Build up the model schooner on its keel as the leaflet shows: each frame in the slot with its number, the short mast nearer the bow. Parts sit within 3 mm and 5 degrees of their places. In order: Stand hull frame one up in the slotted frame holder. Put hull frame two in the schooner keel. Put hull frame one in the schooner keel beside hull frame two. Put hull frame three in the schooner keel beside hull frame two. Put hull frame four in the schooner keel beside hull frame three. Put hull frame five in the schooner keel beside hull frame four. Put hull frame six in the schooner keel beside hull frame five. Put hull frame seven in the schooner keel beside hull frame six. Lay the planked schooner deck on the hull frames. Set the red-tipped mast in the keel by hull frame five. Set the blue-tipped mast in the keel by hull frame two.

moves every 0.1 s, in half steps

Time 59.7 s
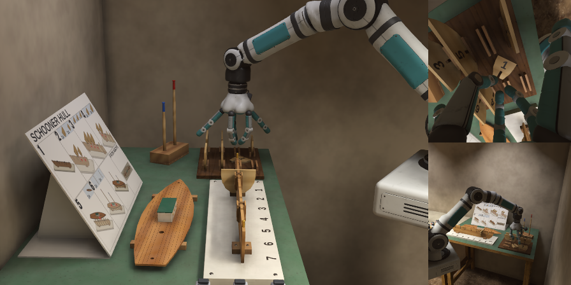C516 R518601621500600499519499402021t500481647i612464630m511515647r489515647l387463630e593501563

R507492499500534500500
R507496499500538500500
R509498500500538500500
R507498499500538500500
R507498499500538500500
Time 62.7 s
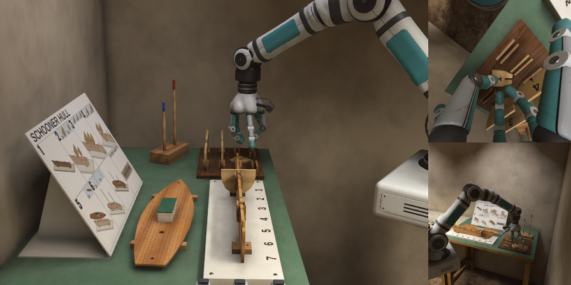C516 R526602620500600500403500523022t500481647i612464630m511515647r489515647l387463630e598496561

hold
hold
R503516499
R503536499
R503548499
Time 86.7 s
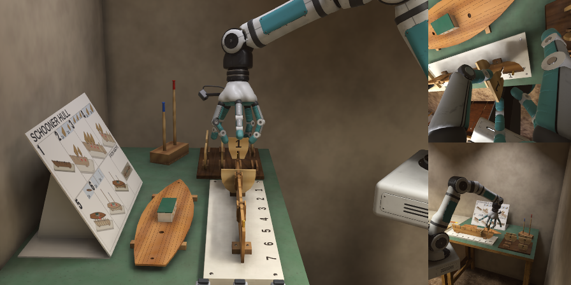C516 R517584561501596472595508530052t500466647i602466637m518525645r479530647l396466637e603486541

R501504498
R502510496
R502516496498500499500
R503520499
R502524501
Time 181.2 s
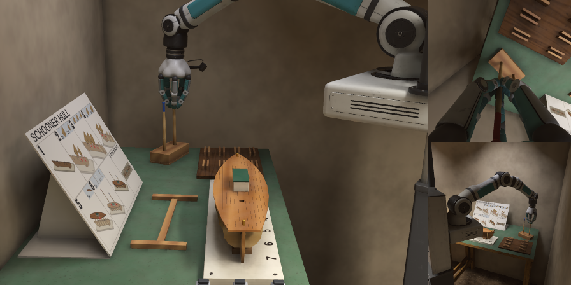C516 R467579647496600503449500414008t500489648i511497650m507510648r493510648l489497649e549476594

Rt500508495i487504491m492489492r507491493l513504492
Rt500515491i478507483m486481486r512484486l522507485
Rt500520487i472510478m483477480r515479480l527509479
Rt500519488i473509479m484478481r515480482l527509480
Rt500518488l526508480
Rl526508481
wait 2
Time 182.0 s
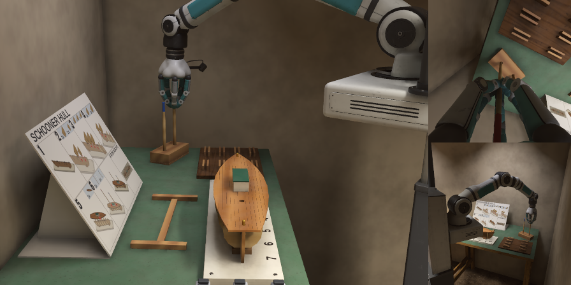C516 R467579647496600502449500414004t500491646i509497647m506508647r494508646l491497647e549477594

R504472500
R504444500
R505426494
R507424485
R510426465
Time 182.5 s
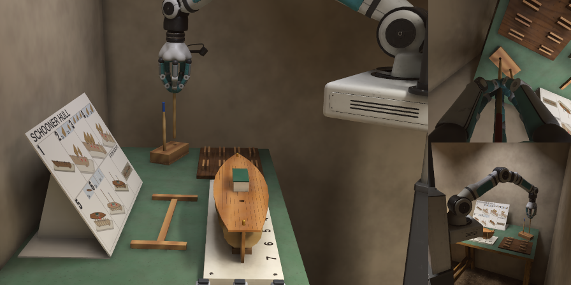C516 R468564645496600503449500414004t500491646i509497647m506508647r494508646l491497647e552469592

R514434445
R518448427
R523462416
R525474408
R527482402
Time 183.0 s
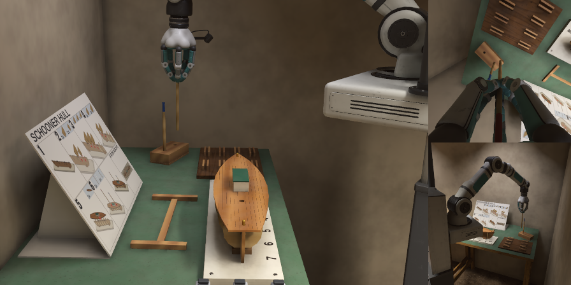C516 R473554623496600503449500414004t500491646i509497647m506508647r494508646l491497647e559453580

R527490398
R526494395
R527496394
R527496394
R529498394497500501500
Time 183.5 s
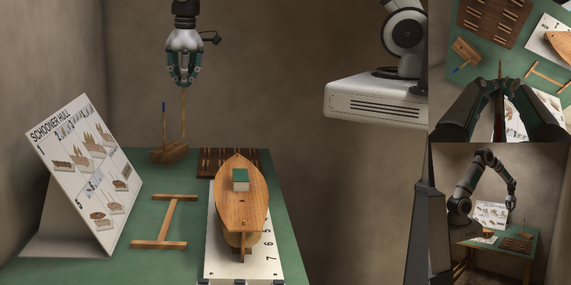C516 R479553595496600503449500414004t500491646i509497647m506508647r494508646l491497647e567442567

R529498394
R526498395
R527498394
R527498394
R529498394
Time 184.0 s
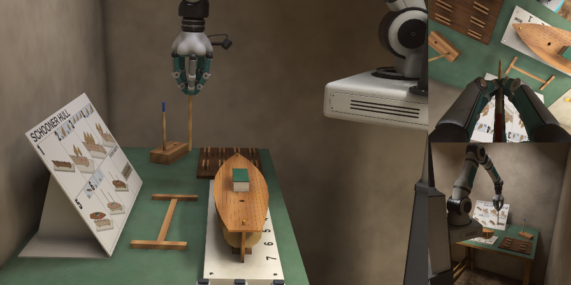C516 R486553566495600502449500414004t500491646i509497647m506508647r494508646l491497647e574436556

R531498395
R531496395i473510479r514480482l526507481
R531498393
R533498394
R535498395
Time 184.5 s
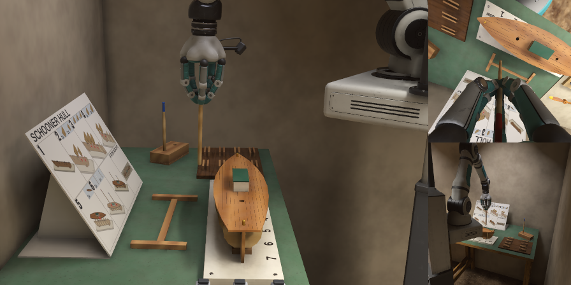C516 R494553538495600502449500414004t500491646i509497647m506508647r494508646l491497647e580433547

R536496398
R538498399
R540498398
R544498399
R548498401
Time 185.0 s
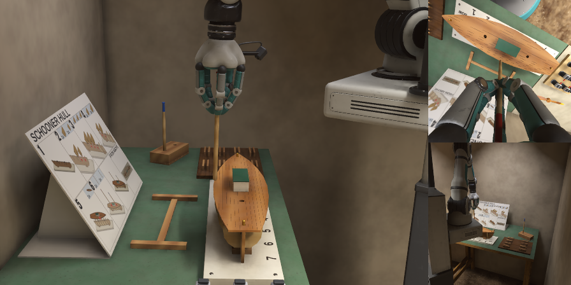C516 R504553510495600502449500414004t500491646i509497647m506508647r494508646l491497647e585432539

R552498405
R554498410
R550498429496500498500
R543498449
R524498476
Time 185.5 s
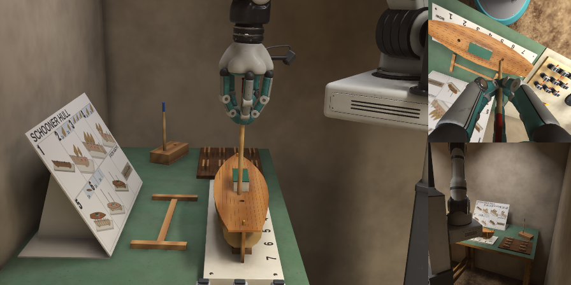C516 R516553491496600501449499414004t500491646i509497647m506508647r494508646l491497647e590431534

hold
hold
hold
hold
hold
R502506501
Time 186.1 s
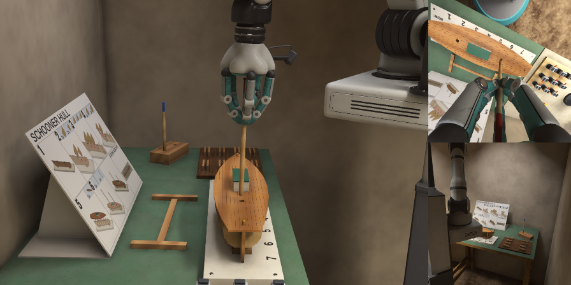C516 R516553490496600501449499414004t500491646i509497647m506508647r494508646l491497647e590431534

R503514499499500497500
R503514499
R500508500
R501504503
R501504503
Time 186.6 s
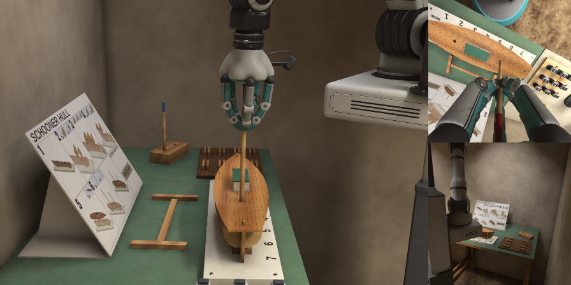C516 R516556490497600501449499414004t500491646i509497647m506508647r494508646l491497647e588432533

R502506501
R502506501
hold
hold
hold
R502508501t501513492i478508484m489483487r510485488l519505488
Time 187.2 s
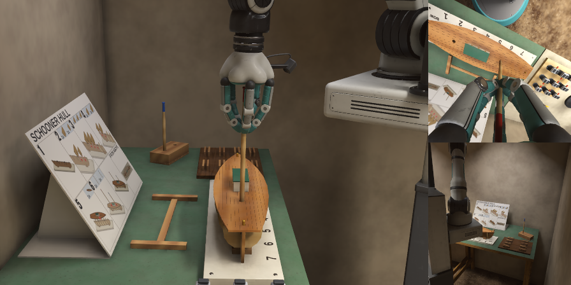C516 R516557490497600501449499414004t500491646i509497647m506508647r494508646l491497647e587432533

R502518501t501510494i483506488m492487491r508488491l515503491
R501524503t501507496i486505491m494489494r506491494l511502494
R501524503t501506497i488504492m495492495r504493495l509502495
R501522503t501505498i490504494m496493496r503495497l507501497
R502518501t501503498i493503496m497495497r502496498l505501498
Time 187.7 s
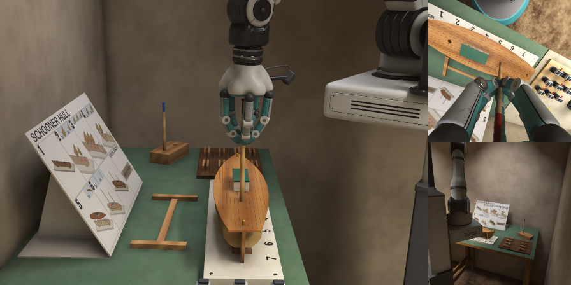C516 R516563490497600501449499414006t500489647i510497647m506509648r493509647l490497648e584434531

R504510502t500501499i497501499m499498499r501499499l502500499
Rt500500499i501500500m501500500r501500500l501500500
Rr500500499l500500499
Rt500499500m501501500r500501500l500500499
Ri501500499l499500499
Rt500497500i503499500m501503500r498502500l497499500
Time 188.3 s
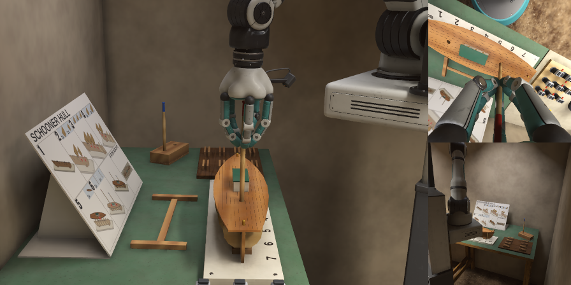C516 R516564490497600501449499414009t500488647i512496648m508510648r492510647l488496648e584434530

Rt500494500i508497499m504506499r496506499l493498499
Rt500492500i508497499m505507499r495507499l492498499
Rt500494500m504505499r497505500l494498499
Ri503499500l497499500
Rm500501500
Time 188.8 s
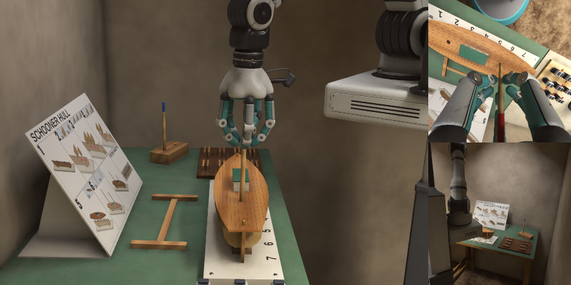C516 R516564490497600501449499414025t500480647i520494646m512517647r488517646l481494646e584434530

hold
hold
hold
hold
hold
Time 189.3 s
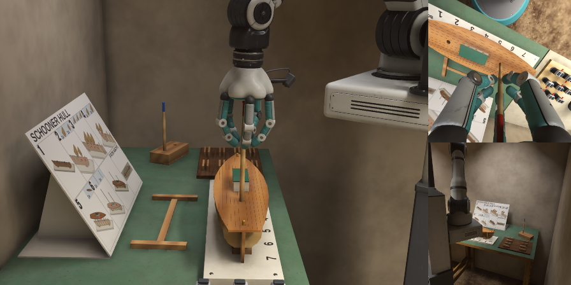C516 R516564490497600501449499414025t500479647i520494647m512517647r488517647l480494647e584434530

R502470501t500497500i503499500m502502500r498503500l497499500
R502440501t500495500i505498500m503504500r497504500l495498500
R502414501t500495500m503504500r497504500
R501404503i503499500
R499398506
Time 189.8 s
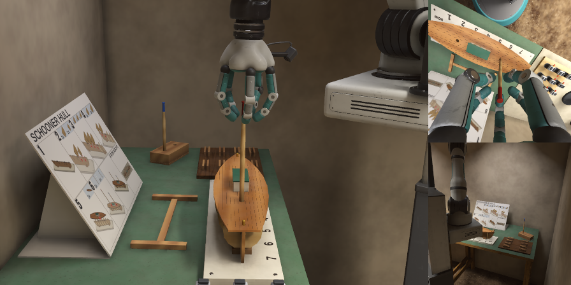C516 R516548490497600500449499414035t500474647i524492646m515521647r485521647l476492647e592430535

R496406518t500502500i498501500m499498500r501498500l502501500
R482436549t500502499i499501499m499498499r501498499l502501499
R469470582
R460492602i500499500r500499500l501500500
R460498607502500501500t500501500i499500500r500499500l501500500
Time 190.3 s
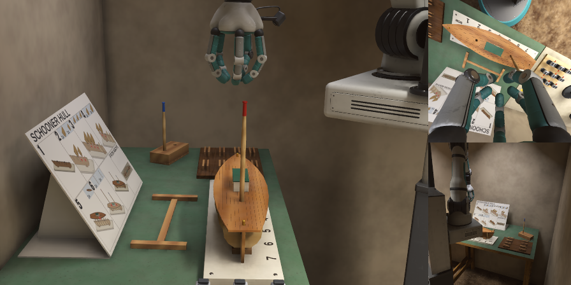C516 R510534505497600500449499414031t500476646i523493646m514519646r486519646l478493646e597428542

R461498605
R461498603r501500500
R461500603
R461500603
R463500604t500500501i500500501m500500501
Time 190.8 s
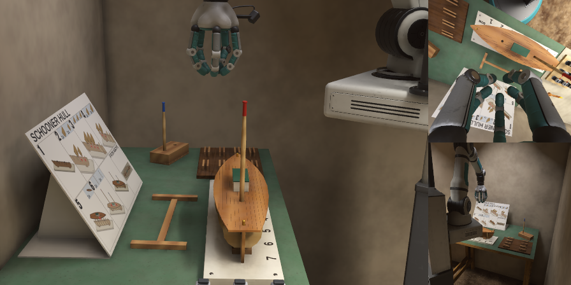C516 R499534533497600500449499414030t500477646i522493646m514519646r487519646l478493646e593429547

R461498603t500500501i500500501m500500501r500499500
R461498603t500501500i499500500m500499500
R461498603m499499500
R463498604504500502500t500500499r500500501
R463498604t500499500
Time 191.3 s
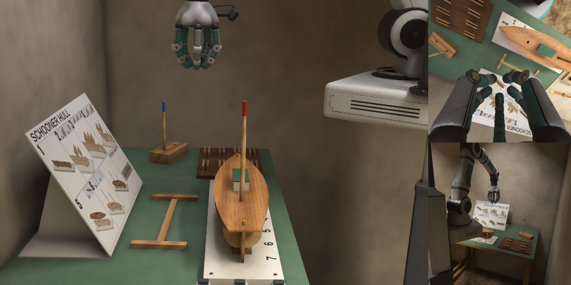C516 R488534561497600501449499414029t500478646i522493646m513518646r487518646l478493646e584432553

R462498601
R461498603
R461498603
R464498602
R464498602
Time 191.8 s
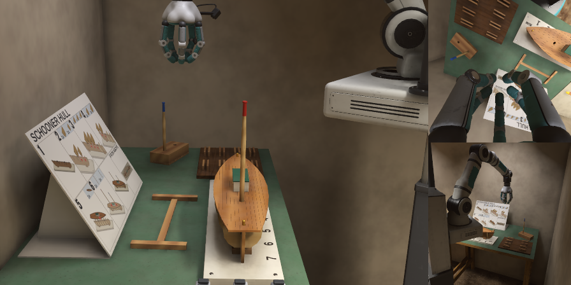C516 R477534588497600502449500414030t500477646i522493646m513518646r486518647l478493646e572438562

R464498602
R462500601501500503500
R462506601
R464522598
R467540591502500501500
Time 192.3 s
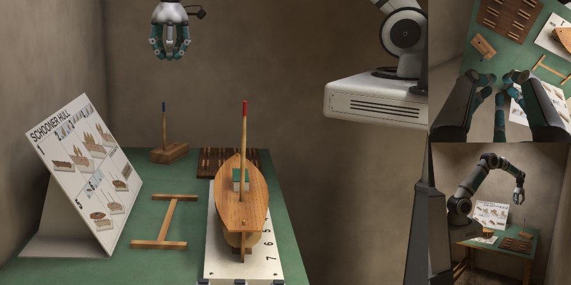C516 R466537615496600502449499414030t500477646i522493646m513518646r486518647l478493646e560450575

R474562576
R481580562
R487596542
R492600527
R497584512
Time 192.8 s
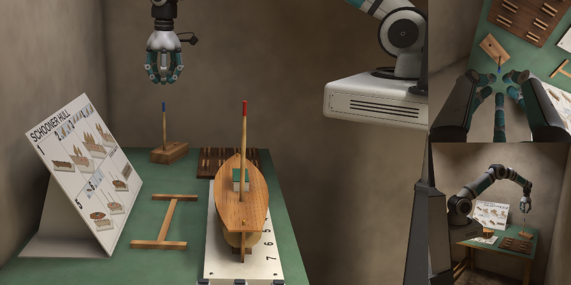C516 R461559630496600502450500414030t500477646i522493646m513518646r486518647l478493646e550466585

R500562504
R504532502
R504510500
hold
hold
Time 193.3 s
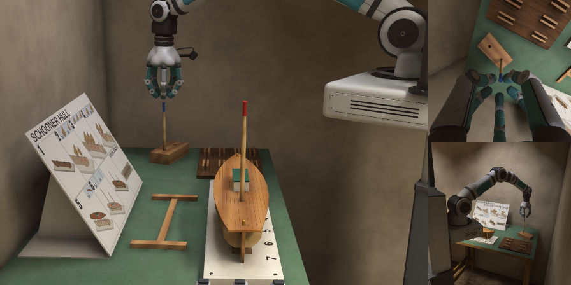C516 R460568631496600502450500414030t500477646i522493646m513518646r486518647l478493646e548469586

hold
hold
R503518499
R503540499
R503554499
R502556501
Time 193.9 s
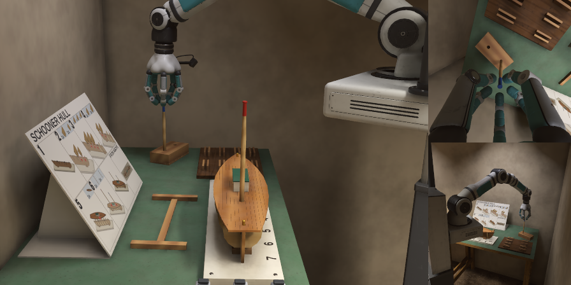C516 R460575631496600502449500414030t500477646i522493646m513518646r486518647l478493646e547473586

R504558500
R504560500
R504550502
R502536501
R503518499
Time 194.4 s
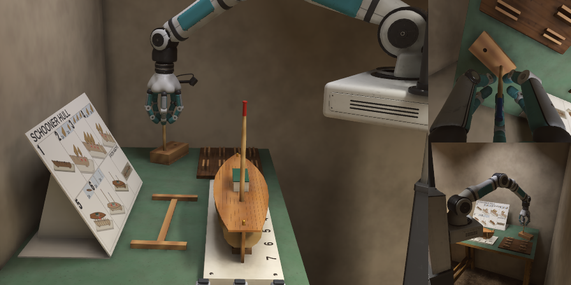C516 R460589631496600502450500414030t500477646i522493646m513518646r486518647l478493646e544480588

hold
hold
R504496502t500501500m499499500r502498499
Rt500505500i496502500m497496500r504495499l504501500
hold
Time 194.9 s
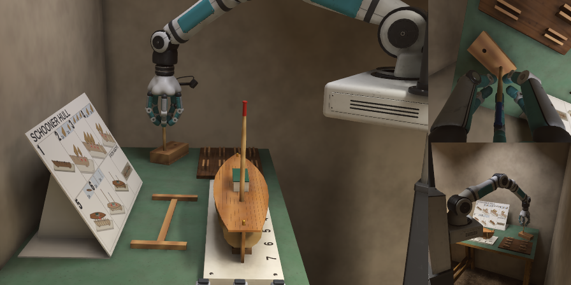C516 R460590631496600502450500414024t500479646i520493646m512516647r489516646l480493646e544480588

Rt500505500m497496500r503496500
Rt500505500i496501500m497496500r503496500l504502500
Rt500505500i496501500m497496500l504502500
Rt500505500i496501500m497496500r503496500
Rt500505500i496501500m497495500r503496500l504501500
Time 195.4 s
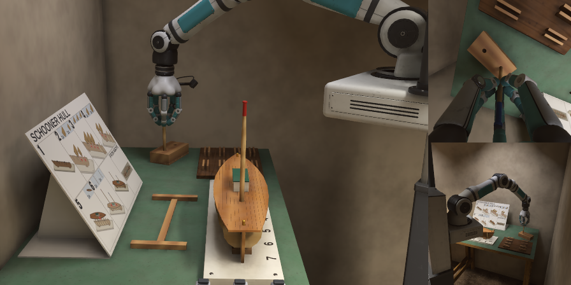C516 R460590631496600502449500414011t500487647i515495646m508511647r492511647l485495646e544480588

Rt500505500i496501500m497495500r503496500l504501500
Rt500505500i496501500m496495499r503495500l504501500
Rt500500499i495502500m499499499r500499499l505502500
Rt500499499i495502500l505502500
Ri494502499l506502499
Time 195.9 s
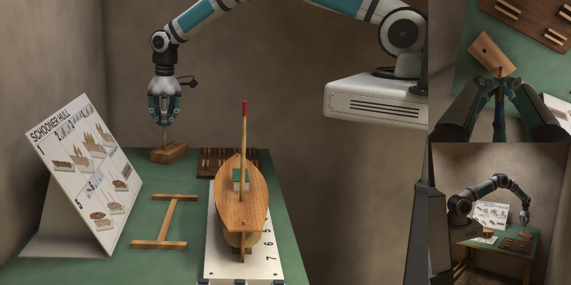C516 R460590631496600502449500414009t500487647i511496648m507510648r493510647l489496648e544480588

Rt500502499i497501498m498497498r502497498l503501498
Rt500509496i488504492m492489493r508489493l512504492
Rt500516491i479507485m487481486r514482486l521507485
Rt500519488i474508480m484478480r516478481l526508480
Ri475508481m484479481r516479482l525508481
hold
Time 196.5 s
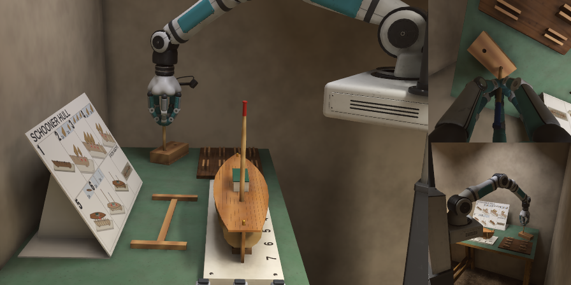C516 R460590631496600502449500414004t500490646i509497647m506508646r494508646l490497646e544480588

Rl524508482
Rm485479482
R503494499
R503472499
R503448499
R506432496
R509428489
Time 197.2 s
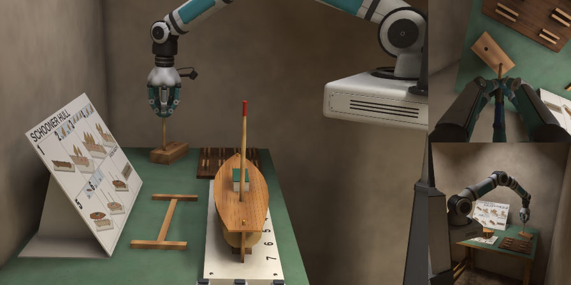C516 R460581630496600502449500414004t500490646i509497647m506508646r494508646l490497646e546475587

R518430475
R528436458
R537446442
R542458431
R548472423
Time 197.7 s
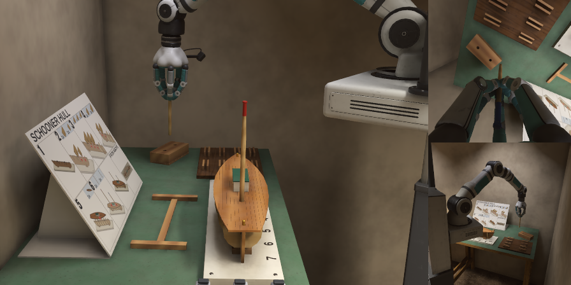C516 R468566618496600503449500414004t500490646i509497647m506508646r494507646l490497646e554458579

R550480420
R554488417
R555492413
R554496410
R554496410
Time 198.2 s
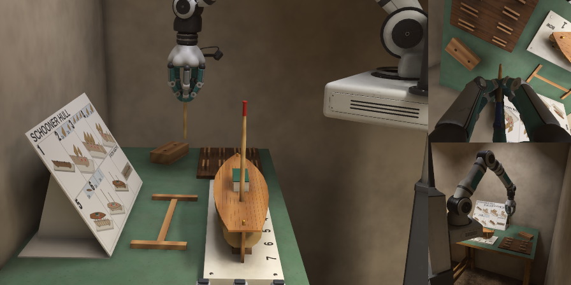C516 R481564595496600503449500414004t500490646i509497647m506508646r494507646l490497646e565444567

R556498411
R556498411i476508482
R556498411
R557498410
R557498410
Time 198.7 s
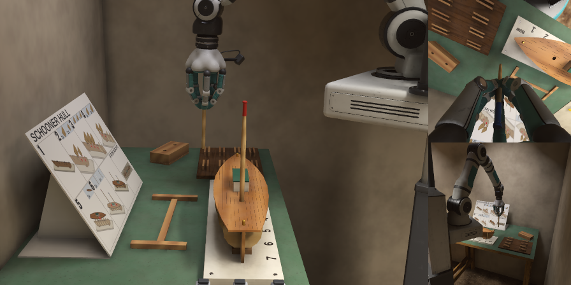C516 R495564571496600503449500414004t500490646i509497647m506508646r494507646l490497646e576436557

R554498410498500499500
R556498411
R556498411t500518488l523507483
R556498411
R553498414
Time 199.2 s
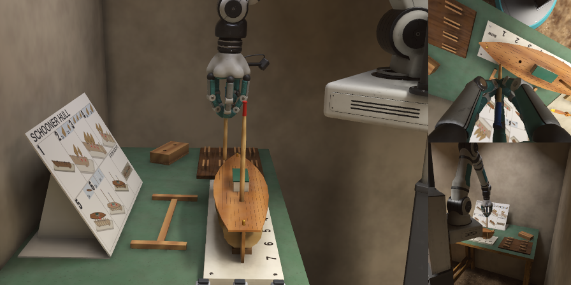C516 R510564547496600503449500414004t500490646i509497647m506508646r494507646l490497646e586431549

R543498430
R534498450
R519498473i477508483r515479481
R506498492
R502498501
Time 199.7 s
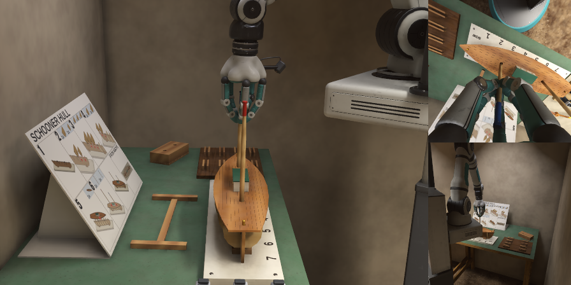C516 R517563535496600503449500414004t500490646i509497647m506508646r494507646l490497646e591429546

hold
R502500501
R502506501499500497500
R503512499
R501512498
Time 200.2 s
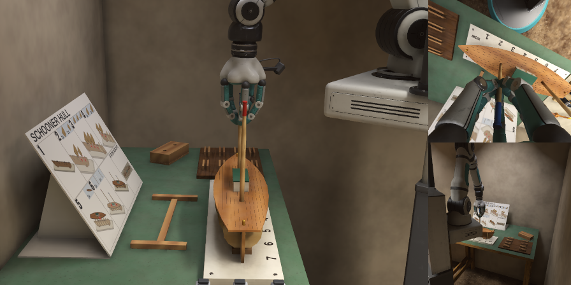C516 R517565535497600502449500414004t500490646i509497647m506508646r494507646l490497646e589430546

R502508501
R502506501
R502506501
R502506501
R502504501
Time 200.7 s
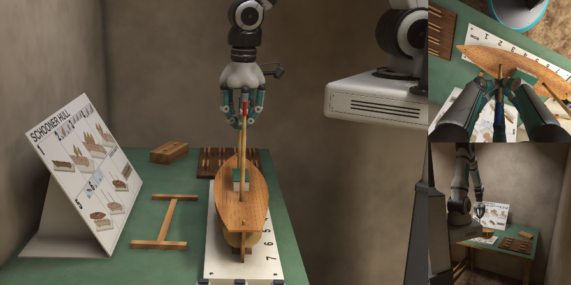C516 R517567535497600502449500414004t500490646i509497647m506508646r494507646l490497646e587430546

hold
hold
hold
R504510502t500514491i483505489m488484487r512483487l517505489
R504520502t500511493i488504493m491488491r509487490l512503493
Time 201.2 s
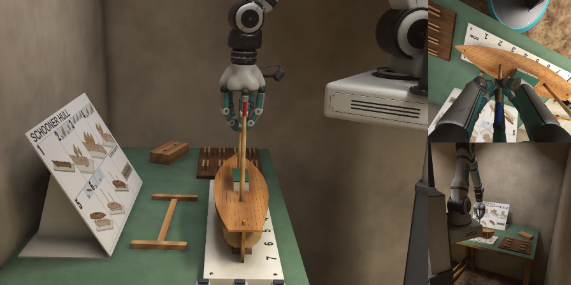C516 R517569535497600502449500414004t500490646i510497647m506508646r494507646l490497647e586431545

R502524501t500509495i491502495m493491494r507490493l508502495
R502522501t500507496i494502497m495493496r506492495l506502497
R502520501t500506497i495502498m496494497r505494496l505502498
R502518501t500504498i496501498m497496497r503495497l503501498
R502510501t500502499i498500499m499498499r501498499l501500499
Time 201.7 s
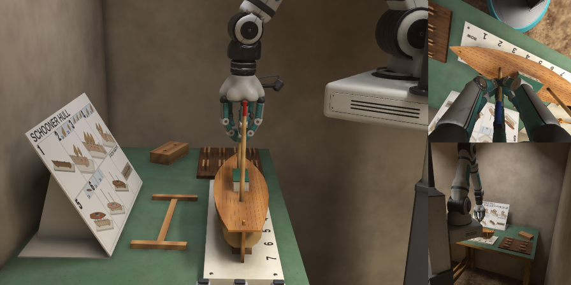C516 R516575535497600502449500414005t500489647i510496648m506508647r493508647l489496647e582433545

Rt500500499i500500499m500500499r500500499l500500499
hold
Rt500499500i501500500m500501500r500500499l499500500
Rt500499500i501500500m501501500r500501500
Rt500497500i503499500m502503500r498502500l497499500
Rt500493500i507498500m504506500r496506500l494498500
